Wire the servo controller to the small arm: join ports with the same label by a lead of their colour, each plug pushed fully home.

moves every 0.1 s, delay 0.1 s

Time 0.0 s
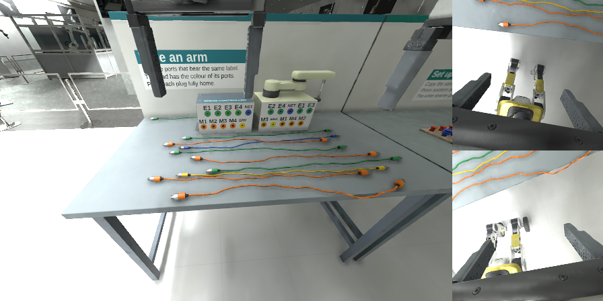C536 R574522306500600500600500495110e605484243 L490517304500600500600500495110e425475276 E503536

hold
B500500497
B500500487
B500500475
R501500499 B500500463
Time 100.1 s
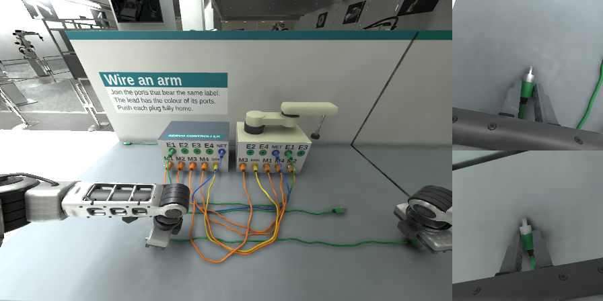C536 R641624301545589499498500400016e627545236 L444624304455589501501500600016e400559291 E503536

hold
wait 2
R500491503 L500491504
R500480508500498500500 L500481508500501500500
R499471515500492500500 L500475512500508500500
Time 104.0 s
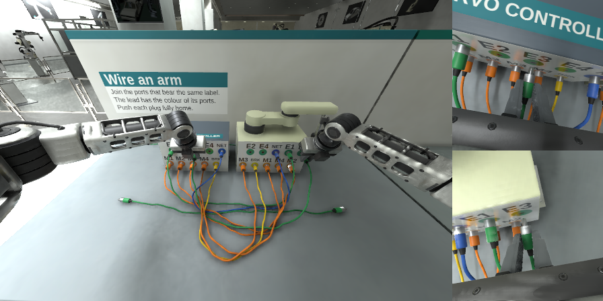C536 R576596366502589546600500496016e607555276 L467596370502588547600500497015e409540301 E503536

R500500506 L500499506
R500500506 L500500505500501500500
R500500506 L501500505
R500500508 L501500508
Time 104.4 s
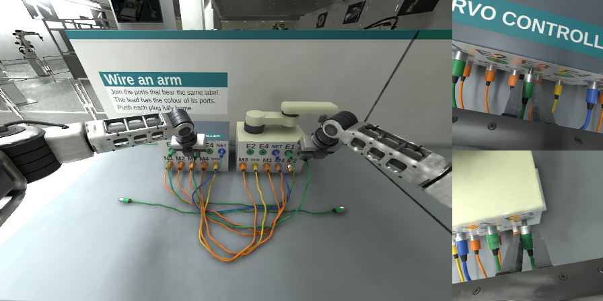C536 R576596369502589546600500496016e605555278 L468596372502588547600500496015e410540302 E503536

R501500510 L501500511
R501499511 L500499512
R501499511 L500499512
R501499509 L500499510
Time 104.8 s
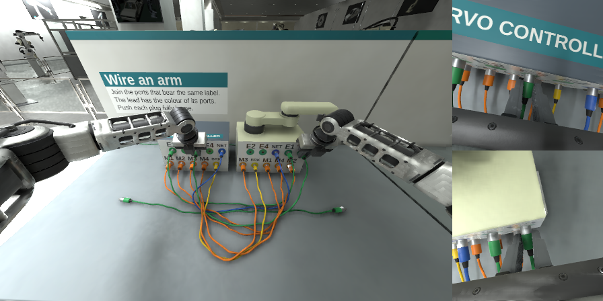C536 R576596372502589545600500497016e603555281 L468596376502589545600500496015e413541303 E503536

hold
hold
R500500506 L500499506
R500500503 L500500503
R500500501 L500500502501500500500
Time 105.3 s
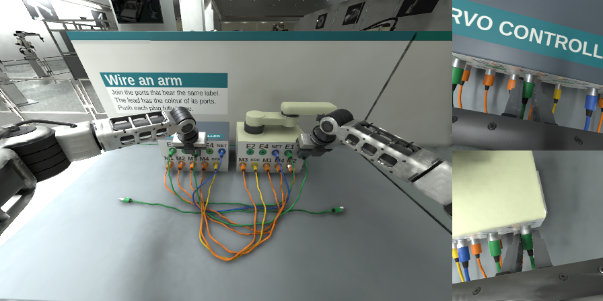C536 R576596372502590545600500496016e603555281 L468596376502589545600500496015e413541304 E503536

R500500501500500500513e501496500 L500500501500500500513
R500500501
hold
hold
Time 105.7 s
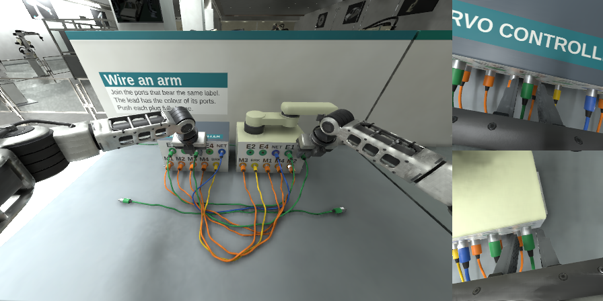C536 R576596371502589545600500497029e603554280 L468596375502589545600500496028e413541303 E503536

hold
hold
hold
R500493493 L500492492
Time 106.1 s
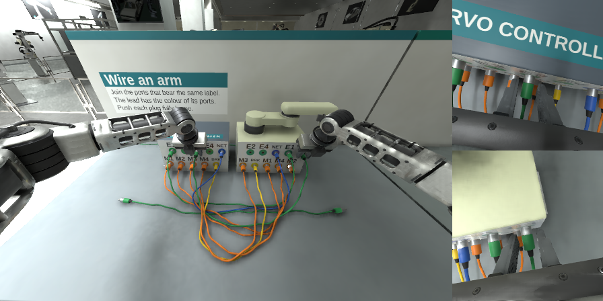C536 R576597371502589545600500496029e603554280 L468597375502589545600500496028e413541303 E503536

R500486485 L499484484500499500500
R501480478500502500500 L496478476500495500500
R502479473500506500500 L491477472500491500500e484485493
R504485475500511500500 L485484474500486500500
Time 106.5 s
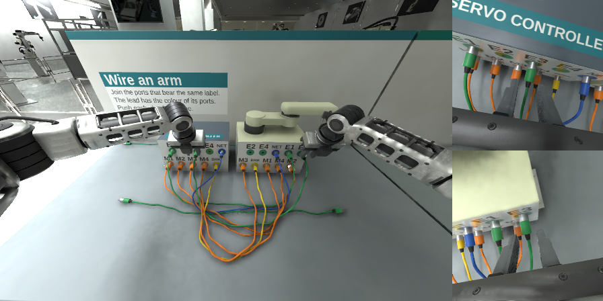C536 R577590364503589545600500494029e607553277 L467590367499589546600500501028e409538301 E503536

R506493479500515500500 L479493478500482500500
R508500481500517500500 L474502483499481500500
R509505482499517500500 L471508487499481500500
R511509484499517500500 L471512489500481500500
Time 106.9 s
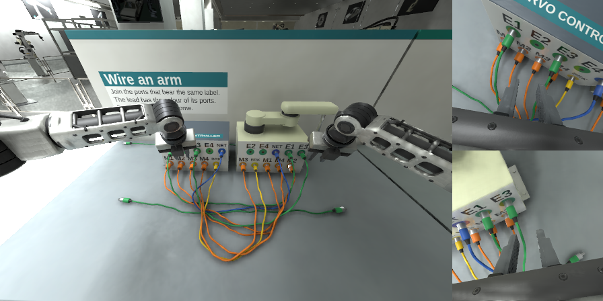C536 R579587354513589544596500472029e611551272 L457587358488589544596500527028e402535297 E503536

R511512486500517500500 L472513490500481500500
R511514486500517500500e503502494 L472513490500481500500
R511514487500517500500e502500496 L471513490500481500500
R510514487500517500500e501502497 L472513490500481500500
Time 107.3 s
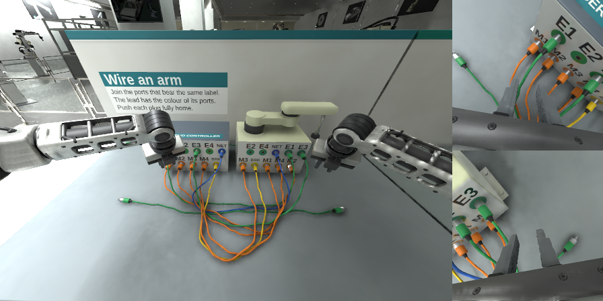C536 R584593348524589539585500448029e613553269 L444593354476589539585500553028e397538294 E503536

R510514487500516500500e501506496 L472513490499480500500
R510514487500516500500 L472513490499481500500
R511514486500517500500 L472513490500481501500
R510513486500517500500 L472513489500481501500
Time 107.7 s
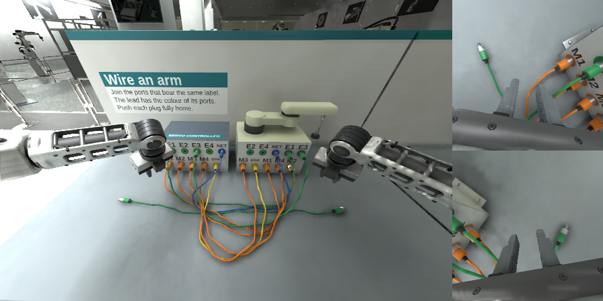C536 R588599342532589532570500428029e613555267 L432599349466589530566500575028e393540291 E503536

R510514486500517499500 L472513490500481500500
R510514487500517500500 L473513490500481500500e492502492
R510514487500517500500 L473514489500481500500
R510514486500517500500 L474514489500481500500
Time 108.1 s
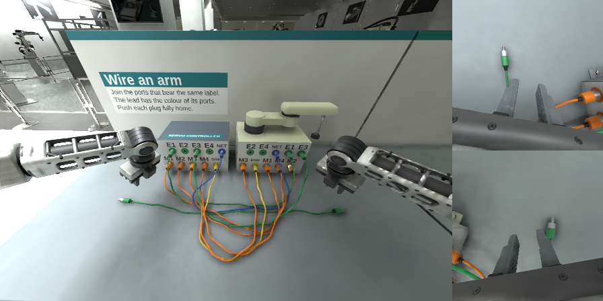C536 R593605336539589522549500413029e614558266 L420604345458589519541500591028e390543287 E503536

R509514486500516500500 L474514489500481500500
R510514486499517500500 L474514490500481500500
R509513486500516500500 L475515490500482500500
R507511489500513500500 L480512492500485500500
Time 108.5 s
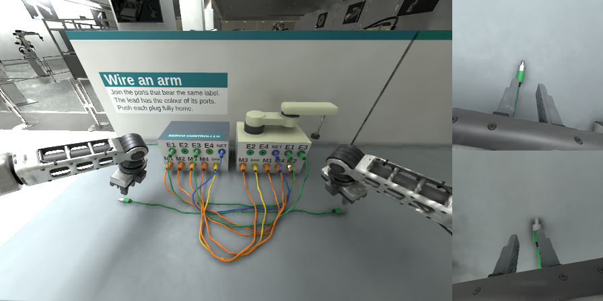C536 R597612330544589511525500403029e613561264 L408611340455589506513500599028e387545284 E503536

R505507492500509500500 L486508494500489500500
R502504496500505500500 L493504497500494500500
hold
hold
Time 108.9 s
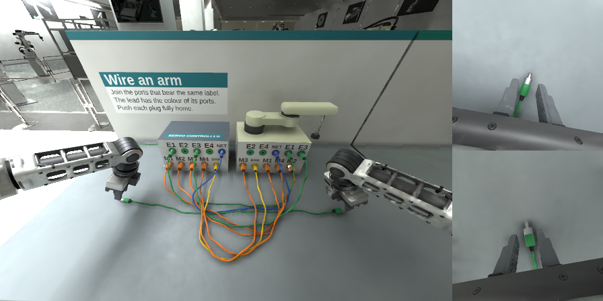C536 R599614327545589506513500401029e613562263 L403614338455589500499500600028e386547282 E503536

R500506500 L501506501500505500500
R500512500 L502512501500509500500
R500517501 L502517500500509500500
R499518501 L502518501500507500500
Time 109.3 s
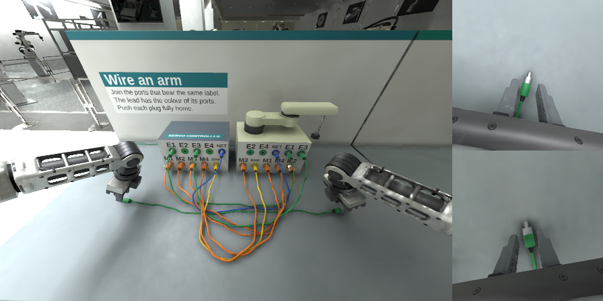C536 R599618327545589506514500401029e613563263 L403617338455589503507500600028e386547282 E503536

R499516500 L501516501500505500500e502502502
R500511500e499501501 L500511500
R500507500 L500506500
R500503500
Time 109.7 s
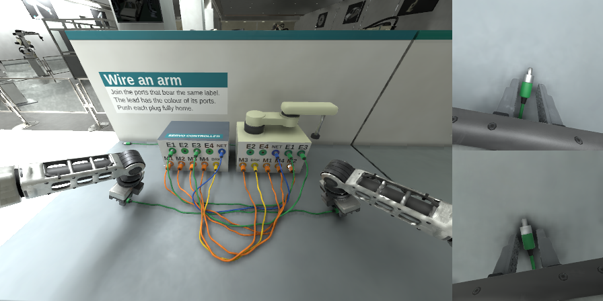C536 R599624327545589506514500401029e612565263 L404623339455589506513500599028e387549282 E503536

L500501500
hold
R500500500500500500471 L500500500500500500472
hold
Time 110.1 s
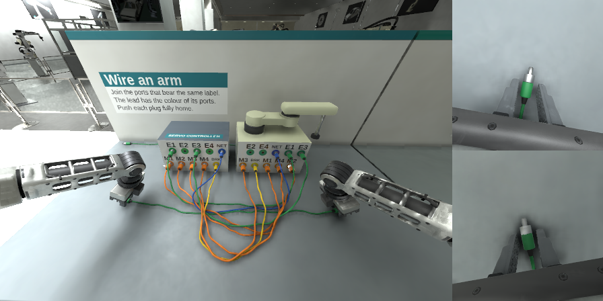C536 R599624327545589506514500401029e612565263 L404624339455589506513500599026e387549282 E503536

hold
hold
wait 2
R500490502 L500490501
R499479504500499500500 L500479503500501500500
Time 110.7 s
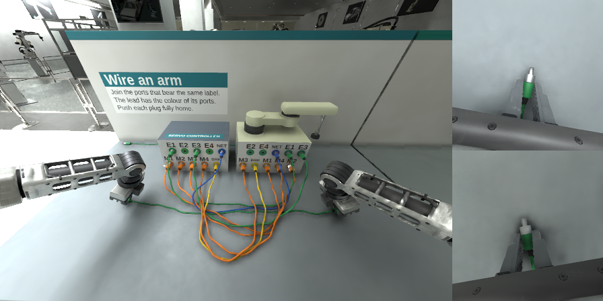C536 R599624327545589506514500401016e612565263 L404624339455589506513500599015e387549282 E503536

R497467508500493500500 L501471505500507500500
R494461512500486500500 L503468508500515500500
R489459516500483500500 L506467510500519501500
R485461518500482500500 L507468510500519501500
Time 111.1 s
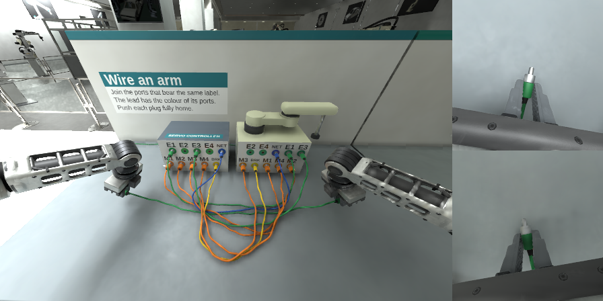C536 R597611331544589511524500403016e613561264 L405613341456589511524500597015e385545281 E503536

R480464519500482500500e496486514 L509469511500519500500
R476467518500482499500 L510470512500519500500
R469473516500482499500 L514472512500519500500
R463479514500482500500 L519474511501519500500
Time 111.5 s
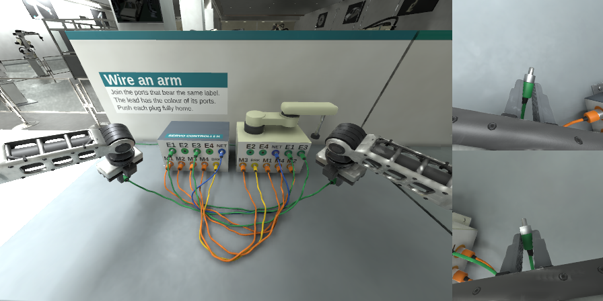C536 R589596338540589523550500413016e611556270 L408599346461589523551500586015e383540279 E503536

R459486512500482500500 L524479510501519500500e503489505
R456491511500482500500 L528484509500519500500
R455494509500482500500 L532489508500519500500
R454497508500482501500 L534493506500519500500
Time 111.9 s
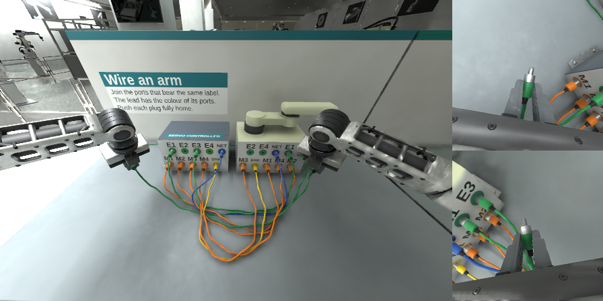C536 R571588344533589533571500430016e605555278 L418589350469589534574500568015e384536281 E503536

R454499507501482501500e483499515 L535496505500519500500
R454500507501482500500 L535498504500519500500
R454501506500481500500 L535501504500519500500
R454501506500482500500 L535503505500519500500
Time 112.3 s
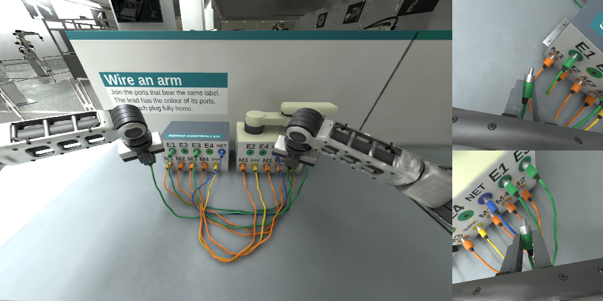C536 R551588348522588541588500452016e597555285 L434587352480589542590500543015e388536285 E503536

R455502509500482501500 L533504508500519500500
R457504512500482501500 L531506513500519499500
R464510520500482500500 L526510519500519499500
R472514528501483500500 L519512523501517500500e513502511
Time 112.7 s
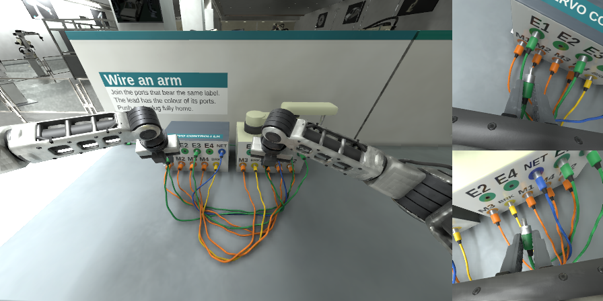C536 R532589352510589545598500478016e587556291 L448589356493589546599500516015e393537290 E503536

R484515530501488500500 L512513525501512500500
R494514527501494500500e488499505 L506513524500507500500
R500511521 L502511519
R501507514 L500507514
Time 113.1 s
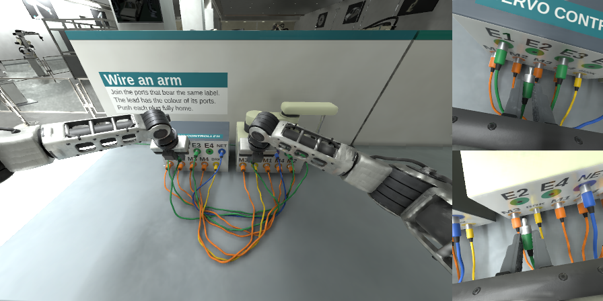C536 R524595363502588547600499496016e579557295 L454595366502589546600500497015e398539294 E503536

R501503507 L500503507
hold
hold
L499500500
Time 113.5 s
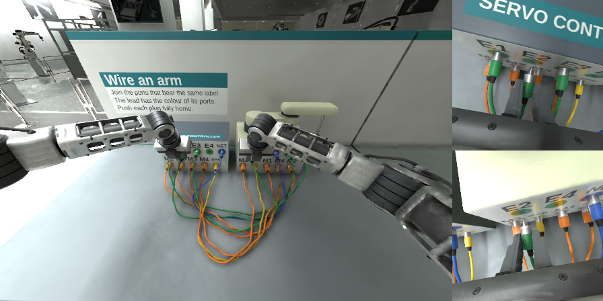C536 R524597367502588547600500497016e577557295 L455597370502588547600500496015e401540296 E503536

hold
R500500502499500500500 L500500503
R499499505 L501499505501501500500
R499499506 L501499506
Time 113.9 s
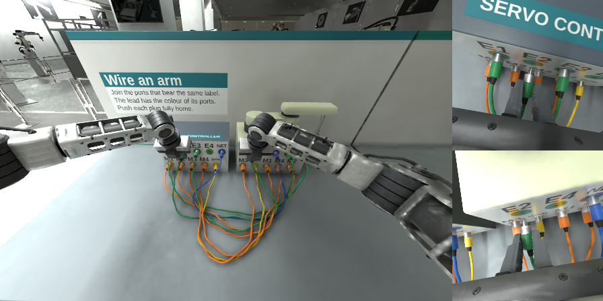C536 R524597368502589546600500497016e577557295 L454597371502588547600500496015e401540296 E503536

R500500506 L500500505
R500500506 L500500505
R500500506 L500500506
R500500508 L500499508
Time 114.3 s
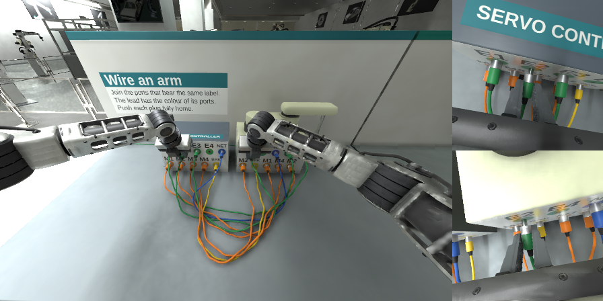C536 R524597371502589546600500497016e575556296 L454597373502588547600500495015e402540297 E503536

R500499510 L501499511
R501499511 L501498512
R501499512 L501498512
R500498509
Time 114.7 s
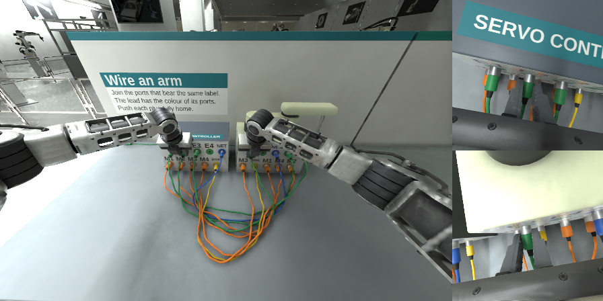C536 R524597374502589545600499497016e573556298 L455597376502589545600500496015e404541299 E503536

hold
hold
R500499505 L500499506
R500500503502499500500 L500500503
R500500501 L500500502501500500500
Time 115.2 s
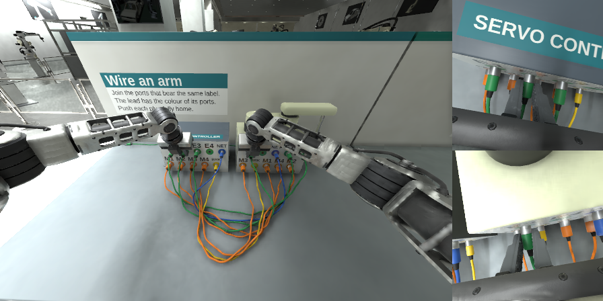C536 R524597374502589545600499497016e573555298 L455597376502589545600500496015e405541299 E503536

R500499501500500500513 L500499501500500500513
R500499501
hold
hold
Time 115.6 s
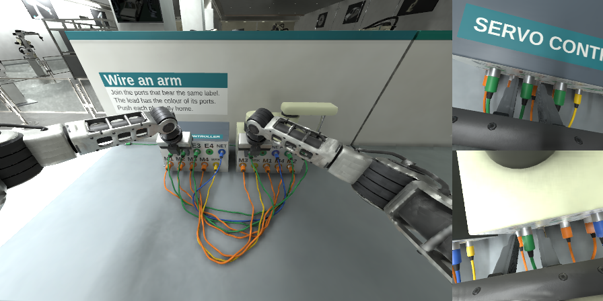C536 R524597373502589545600499497029e573555297 L455596375502589546600500496028e404541298 E503536

hold
hold
R500493492 L500495495
R501484483 L500489489
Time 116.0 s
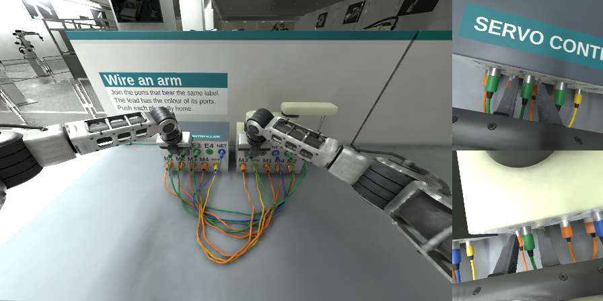C536 R524597373502589545600499497029e573555297 L455597375502589546600500496028e404541298 E503536

R506475472 L498482481
R514472463e531491491 L494479475
R526477460500505500500 L489479472500502500500e477487484
R537484462499510500500 L484483472499504500500
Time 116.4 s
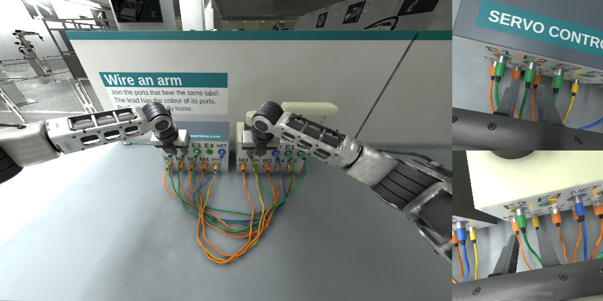C536 R526587362502589546600499497029e582553295 L453590368502589546600500496028e398538295 E503536

R544492465499512500500 L479489473499504500500
R548498468499513500500 L475494474499504500500
R550500470499513500500 L473497476500504500500
R550501470499513500500 L471500478500504500500
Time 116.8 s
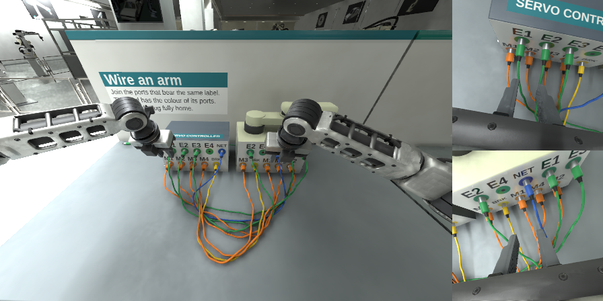C536 R544582346509589545598500481029e598553285 L444584356504589545599500490028e387535284 E503536

R549501470500513500500 L469502479499504500500
R549500470500512500500e533491461 L469503480499504500500
R549500470500512500500 L470503480500504500500
R549500470499513500500 L469503479500503500500
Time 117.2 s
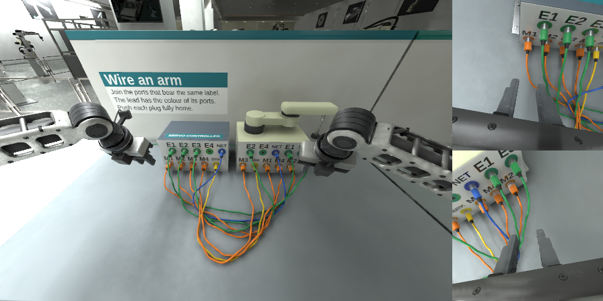C536 R566583333517589542593500463029e614551269 L431584347507589545599500484028e377535270 E503536

R549500470499513500500 L469502479500503500500
R549500470500512500500 L469503480500504500500
R549500469500512500500 L470503480500504500500
R548500469500513500500 L470502479500504500500
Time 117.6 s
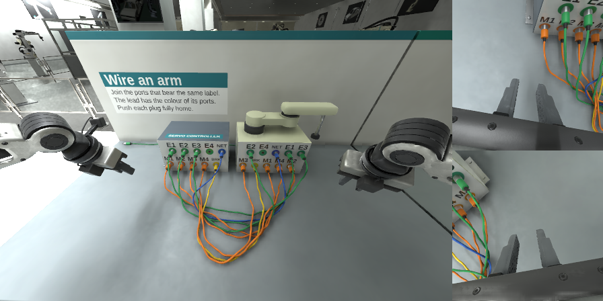C536 R587583320524589538584500446029e624545248 L418586338510589545598500478028e370536254 E503536

R548499470500513500500 L469502479499504500500
R547499471499512499500 L470503481499504500500
R538500476499509499500 L475503484500503500500
R527500483500507500500 L482502489500502500500
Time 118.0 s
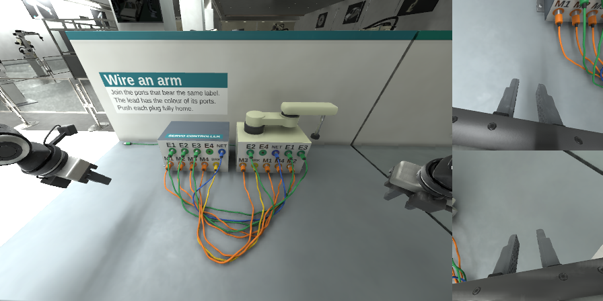C536 R608583306531589533573500431029e628533226 L404587329513589544596500472028e368535239 E503536

R515500491 L491501494
hold
hold
hold
